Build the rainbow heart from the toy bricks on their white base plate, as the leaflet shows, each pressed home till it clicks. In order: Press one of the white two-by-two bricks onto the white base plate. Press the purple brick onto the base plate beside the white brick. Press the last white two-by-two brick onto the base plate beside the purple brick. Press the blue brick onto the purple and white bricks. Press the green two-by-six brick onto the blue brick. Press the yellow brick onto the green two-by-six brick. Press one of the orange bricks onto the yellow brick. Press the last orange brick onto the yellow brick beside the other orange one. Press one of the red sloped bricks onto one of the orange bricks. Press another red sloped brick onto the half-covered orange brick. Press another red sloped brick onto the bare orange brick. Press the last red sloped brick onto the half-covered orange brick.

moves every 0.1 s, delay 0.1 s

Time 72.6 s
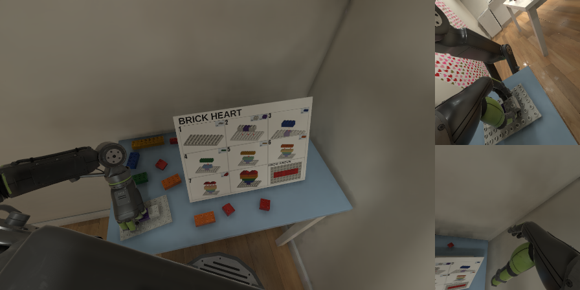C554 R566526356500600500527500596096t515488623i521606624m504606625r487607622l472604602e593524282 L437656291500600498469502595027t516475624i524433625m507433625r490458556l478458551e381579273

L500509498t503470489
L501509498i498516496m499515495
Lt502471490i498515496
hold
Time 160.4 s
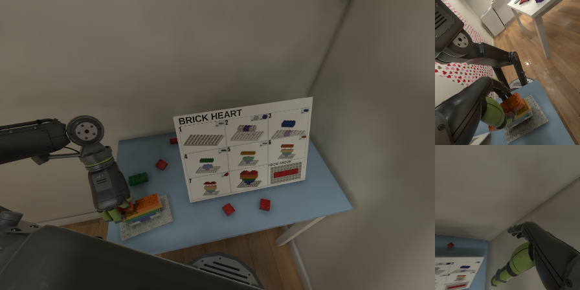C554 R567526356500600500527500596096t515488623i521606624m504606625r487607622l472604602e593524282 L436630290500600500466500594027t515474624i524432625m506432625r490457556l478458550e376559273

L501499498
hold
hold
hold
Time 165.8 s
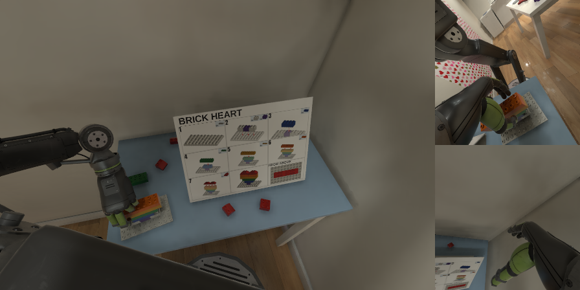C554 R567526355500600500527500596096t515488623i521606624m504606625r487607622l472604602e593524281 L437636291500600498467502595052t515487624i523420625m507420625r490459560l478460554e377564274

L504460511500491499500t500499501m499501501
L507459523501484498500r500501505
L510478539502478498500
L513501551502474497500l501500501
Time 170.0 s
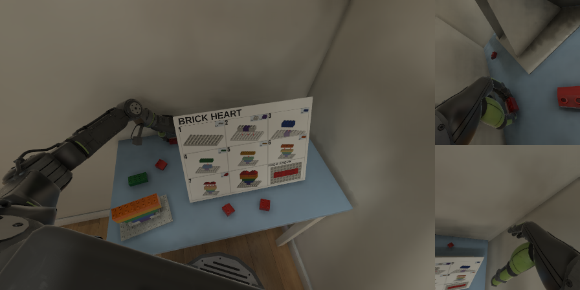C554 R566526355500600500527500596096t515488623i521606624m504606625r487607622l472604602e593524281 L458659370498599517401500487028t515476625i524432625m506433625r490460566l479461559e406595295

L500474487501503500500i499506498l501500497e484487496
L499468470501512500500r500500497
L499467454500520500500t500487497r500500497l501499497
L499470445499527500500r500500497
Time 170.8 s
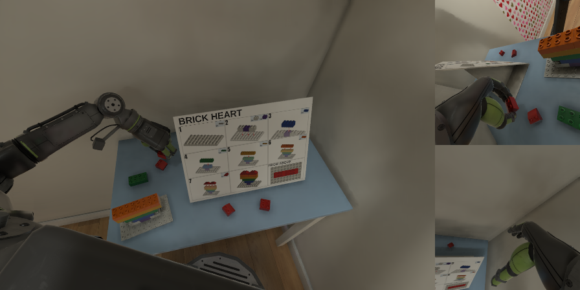C554 R567526355500600500527500596096t515488623i521606624m504606625r487607622l472604602e593524281 L457637334509598516413499549027t515475624i524432625m506433625r491460559l479460553e387581284

L499477447499533500500
L498477445499533500500
L498478444499531501500r499499499l500499499
L499485448499526501500
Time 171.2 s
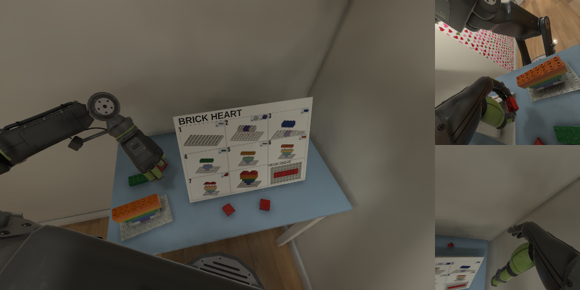C554 R567526355500600500527500596096t515488623i521606624m504606625r487607622l472604602e593524281 L455627311515598511446499584027t515475624i524432625m506433625r490459557l479459552e383574280

L499494456499519500500
L499506471499512500500m500508497r500499499
L500514485499506500500
L501510494
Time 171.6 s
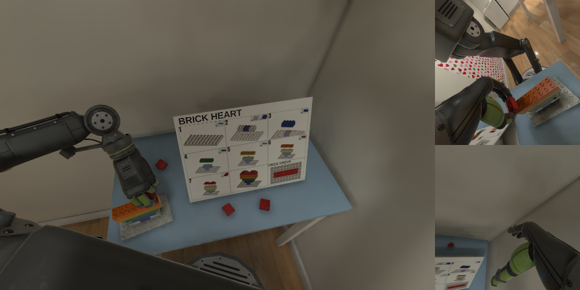C554 R567526356500600500527500596096t515488623i521606624m504606625r487607622l472604602e593524282 L455629298516598507464500593027t515475624i524432625m507433625r490458556l478458551e381572278

hold
L501499499
hold
hold
hold
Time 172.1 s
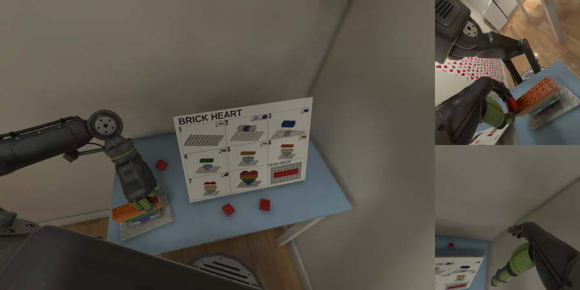C554 R567526355500600500527500596096t515488623i521606624m504606625r487607622l472604602e593524282 L455630297516598506464500593027t515475624i524432625m507433625r490458556l478458551e381572278

hold
hold
L499504499500502498500
L498508500501503496500e498497499
L498505500501502497500
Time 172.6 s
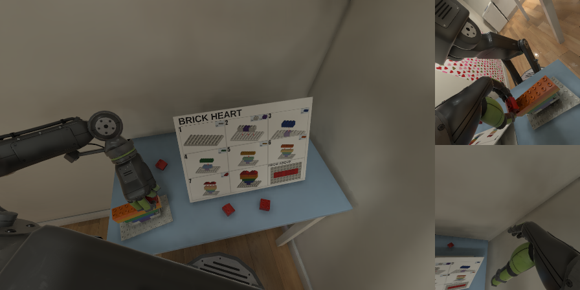C554 R567526355500600500527500596096t515488623i521606624m504606625r487607622l472604602e593524281 L454632297519598506467501594027t515475624i524432625m507433625r490458556l478458551e381572278

hold
L501499499
hold
Li500505499m499508497r500499500
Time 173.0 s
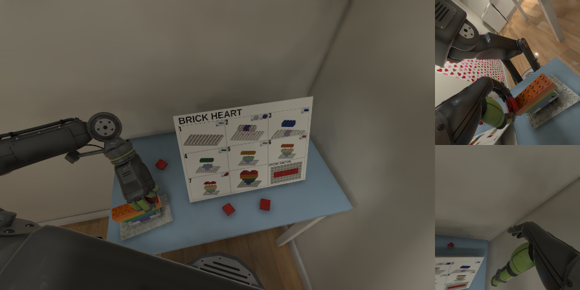C554 R567525355500600500527500596096t515488623i521606624m504606625r487607622l472604602e593523282 L454632298521598506467501594027t515475624i524432625m507433625r490458556l478458551e381571278

hold
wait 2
L501499498
L502500498499500500500
hold
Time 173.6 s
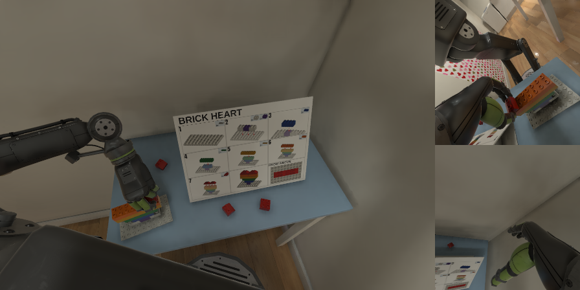C554 R567525355500600500527500596096t515488623i521606624m504606625r487607622l472604602e593523281 L454632298521598506467501594027t515475624i524432625m506433625r490457556l478458551e381572278

L502501499
L501502499
hold
L500501499
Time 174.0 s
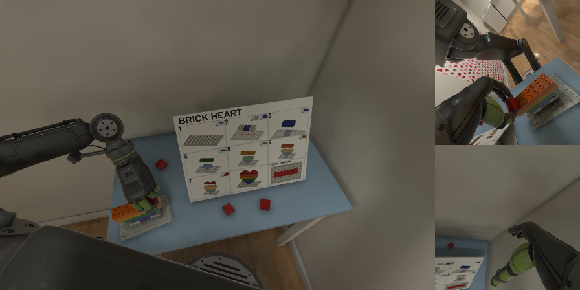C554 R567525355500600500527500596096t515488623i521606624m504606625r487607622l472604602e593523282 L455633297521598505467502594027t515475624i524432625m506433625r490457556l478458551e381572278

hold
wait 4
L501504499t502478494i499509498m500512496
L501508499t503469489i498513496m499516493
L501509499500500502500i498513496
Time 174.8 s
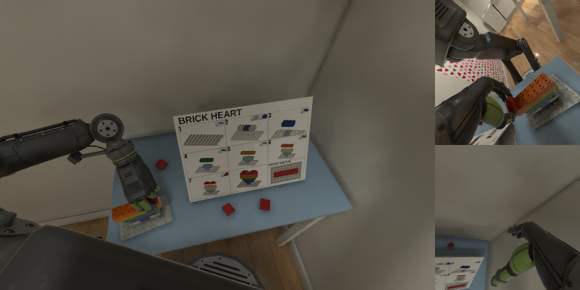C553 R567525356500600500527500596096t515488623i521606624m504606625r487607622l472604602e593523282 L455634298521598505467502594026t515474624i524433625m506434625r490457556l478458551e381573278

L501509499499500502500m499516493
Lt504469489
L501509499i498514496m500515495
L501509499500500500500
L500508499501500498500
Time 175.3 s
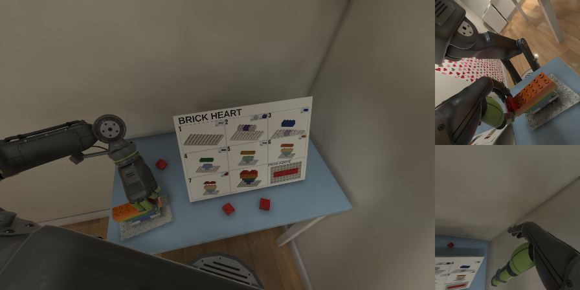C553 R567525356500600500527500596096t515488623i521606624m504606625r487607622l472604602e593524282 L455634298519598505467502595025t514474624i523433625m505434624r490457556l478458551e381574279

L500504499
L500500499
L501500499
L501500499
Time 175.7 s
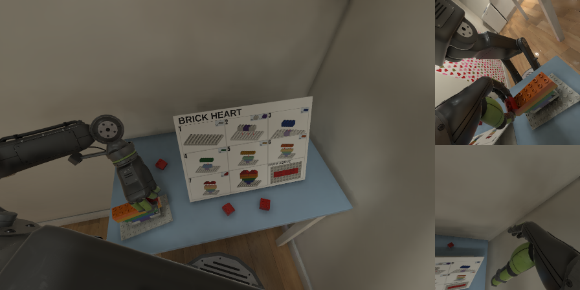C553 R567525356500600500527500596096t515488623i521606624m504606625r487607622l472604602e593523282 L455634298521598506467501595026t514474624i523433625m505433625r490457556l478458551e381573278

hold
hold
hold
hold
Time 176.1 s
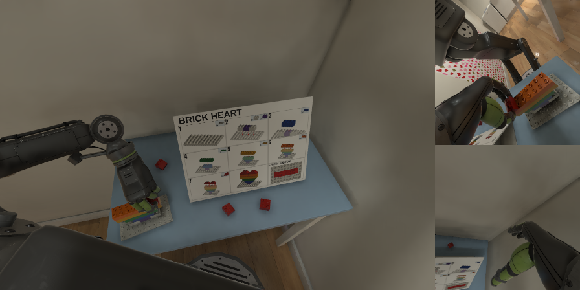C554 R567525356500600500527500596096t515488623i521606624m504606625r487607622l472604602e593523282 L455634298521598506467501595026t514474624i523433625m505433625r490457556l478458551e381573278

hold
L501499499t502484496i499507498m500508497
Lt500501500i500501500m500501500
L501499499t500502500i500498500m500498500
Lt500504500i500496500m500496500
Lt500510500i500489500m500489500r500501502l500501501
L501496499t501512500i500488500m500488500r500502504l500500503
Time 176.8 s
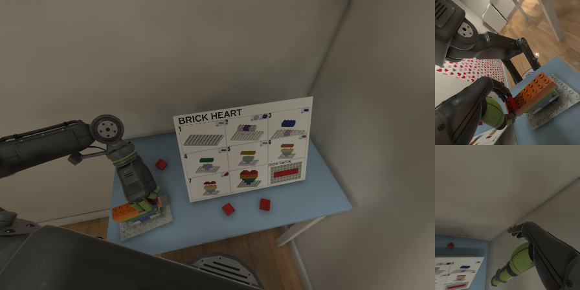C554 R567525355500600500527500596096t515488623i521606624m504606625r487607622l472604602e593523282 L455634298521598506467501595033t514478624i523430625m505430625r490457556l478458551e381573278

L501483498t501507500i500493500m501492500r500501503l500501504
L500468501r500501506l501503504
L498458513t500499500r500501505l501502504
L497456526500498500500r500501505l501501504
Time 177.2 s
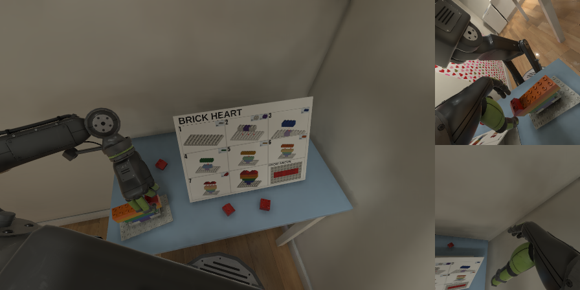C554 R567525355500600500527500596096t515488623i521606624m504606625r487607622l472604602e593523282 L455624299521598506467501595051t515487624i523420625m506420625r490459562l479461556e380569279

L496472536499489501500r500500502
L496492541499479502500i501500500r500500502
L496502537499471502500l500500501
L497504530499467503500
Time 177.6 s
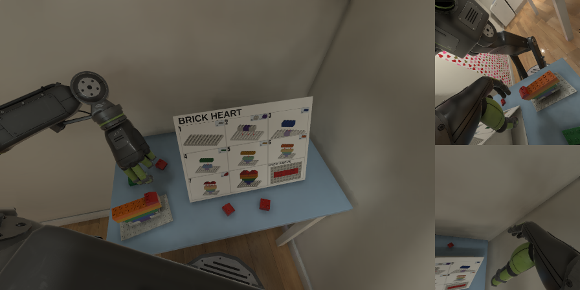C554 R567525356500600500527500596096t515488623i521606624m504606625r487607622l472604602e593523281 L453615315518598509448502585050t515486624i524421625m506420625r490460566l479461559e382570282

L497505525498466503500
L498505523498466502500
L498506523498466502500
L498508522498465501500
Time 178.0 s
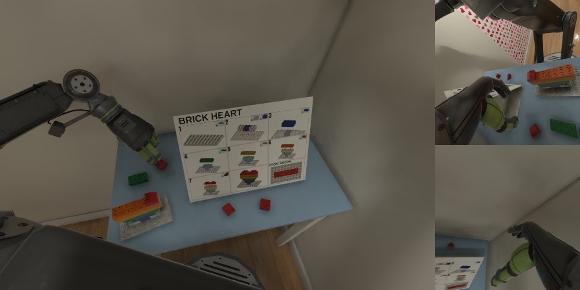C554 R567525355500600500527500596096t515488623i521606624m504606625r487607622l472604602e593523281 L451618327508599512412501548050t515486624i524421625m506420625r490460566l479461560e380567279

L498510520498465501500
L498512518498466501500
L499514516498467500500
L499516514498466500500
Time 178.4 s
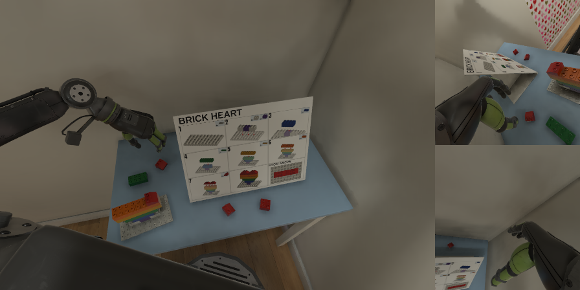C554 R567525355500600500527500596096t515488623i521606624m504606625r487607622l472604602e593523281 L450623336500600509400501498050t515486624i524421625m506420625r490460566l479461560e379565277

L499519511498466500500
L499522508498466499500
L500524505498466498500
L500526503498466498500
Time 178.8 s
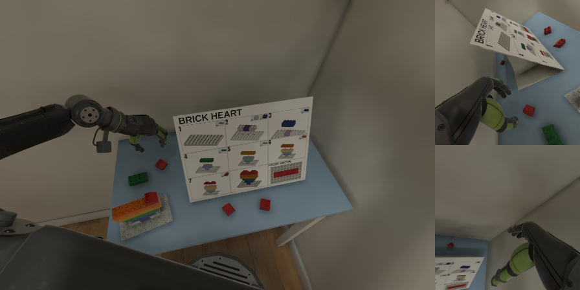C554 R567525355500600500527500596096t515488623i521606624m504606625r487607622l472604602e593523281 L449632341497600504415500448050t515486624i524421625m506420625r490460566l479461560e378566275

L501529501498467498500
L501531500499468498500
L501529499500476499500
L500524498500486500500e507519499
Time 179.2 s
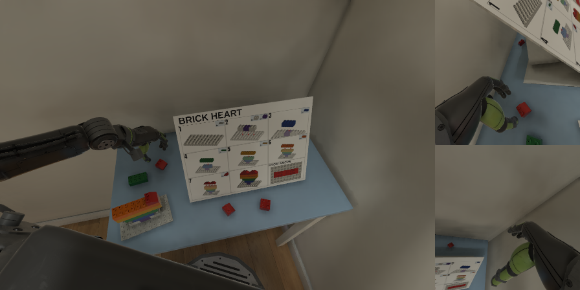C554 R567525355500600500527500596096t515488623i521606624m504606625r487607622l472604602e593523281 L449645342500600500448500414050t515486624i524421625m506420625r490460566l479461560e381576274

L500513498500494500500
L501503498
L501500498
hold
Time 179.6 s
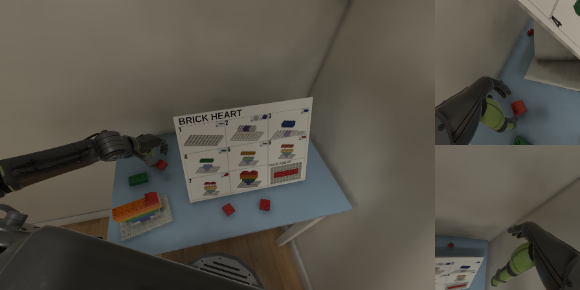C554 R567526355500600500527500596096t515488623i521606624m504606625r487607622l472604602e593524281 L449651342500600500456500410050t515486624i524421625m506420625r490460566l479461560e381578274

hold
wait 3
L501509497t500497500i499501500m500502500
L502518496500501500500t501487499i499506500m500506499r500500498l500500498
L502519497t500495499i500502500m500502499r500500499l500500499
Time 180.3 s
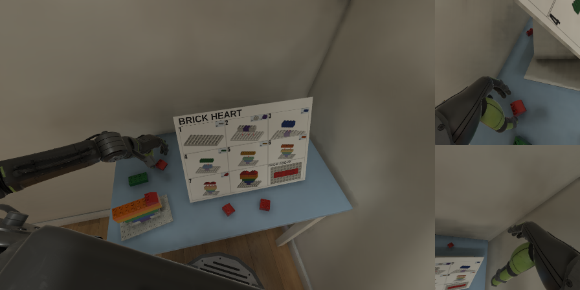C554 R567526355500600500527500596096t515488623i521606624m504606625r487607622l472604602e593524281 L449654341500600500455500411048t515485624i524421625m506421625r490460566l479461560e382581274

L500515499t501485497i500508499m500508498r500500498l500500498
L500508499t500504501i500500501m500500501r500500501l500500501
hold
L501499498
